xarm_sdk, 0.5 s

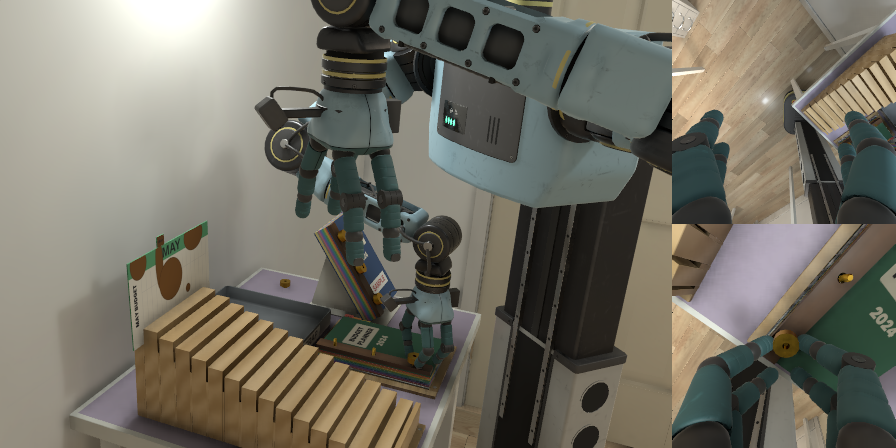R 93 -96 59, 0 0 -100, -6 -100 0, 20, tips 18 -16 130, 19 19 131, -19 14 129, -19 -14 130. L 415 219 443, 0 0 -100, 0 -100 0, 112, tips 19 66 131, 19 -66 131, -19 -66 131, -19 66 131. Base. Camera 681 778 663, -39 -86 -33, -92 40 6
right.set_servo_cartesian([93.3, -96.1, 59.5, 179.9, 0.1, -3.3])
right.set_gripper_position(149)
right.move_thumb(18.3, -16.2, 130.1)
right.move_index(18.6, 19.5, 131.0)
right.move_middle(-18.6, 14.3, 129.4)
right.move_ring(-18.6, -13.7, 129.6)
left.set_servo_cartesian([415.5, 218.5, 443.1, -180.0, 0.1, 0.0])
left.set_gripper_position(850)
left.move_thumb(18.6, 66.1, 131.0)
left.move_index(18.6, -66.1, 131.0)
left.move_middle(-18.6, -66.1, 131.0)
left.move_ring(-18.6, 66.1, 131.0)
base.move(0.0, 0.0, 0.0)

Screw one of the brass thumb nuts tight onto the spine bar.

right.set_servo_cartesian([105.6, -80.5, 60.0, 179.9, 0.1, -73.9])
right.set_gripper_position(29)
right.move_thumb(18.3, -9.7, 127.9)
right.move_index(18.6, 5.0, 126.2)
right.move_middle(-18.6, 6.4, 126.8)
right.move_ring(-18.6, -5.0, 126.8)
left.set_servo_cartesian([415.3, 218.0, 443.3, -179.9, 0.1, 0.0])
base.move(0.0, 0.2, 0.0)
